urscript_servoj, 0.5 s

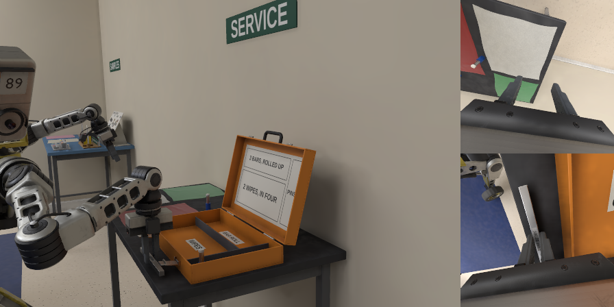R joints -50 69 65 121 -95 108 -62, 260 -465 20, 0 0 -100, 97 -25 0, 12. L joints 112 53 -90 94 -85 87 -153, 520 251 171, 36 -10 -93, 26 96 0, 60. Torso joints 254. Base. Camera -260 -1393 450, 64 75 -16, 75 -66 -3
servoj([-0.8755, 1.2063, 1.1296, 2.1200, -1.6602, 1.8769, -1.0892]) # right
rq_move(227) # right
servoj([1.9496, 0.9211, -1.5713, 1.6436, -1.4916, 1.5106, -2.6703]) # left
rq_move(117) # left
set_torso([0.254])
set_base([0.000, 0.000, 0.0000])

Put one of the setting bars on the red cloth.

servoj([-0.8633, 1.1961, 1.1337, 2.2101, -1.6297, 1.9014, -1.0032]) # right
rq_move(254) # right
